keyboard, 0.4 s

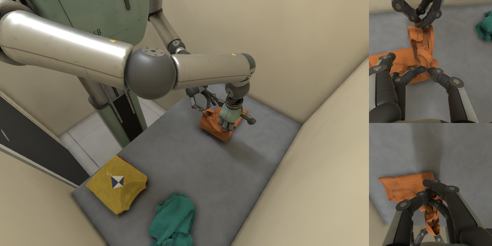R 181 632 424, 8 100 3, -65 7 -76, 0, tips 0 -4 144, 23 -6 144, 0 13 148, -23 -3 144. L 78 634 512, 37 74 -56, -83 -1 -56, 1, tips 0 2 143, 23 -77 145, 0 -16 145, -23 -77 145. Base. Camera 785, -1 82 57, 100 2 0

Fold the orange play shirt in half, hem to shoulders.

R> a16 s26 e2 L> a12 s22 e2 x1 B 1 12 1.9
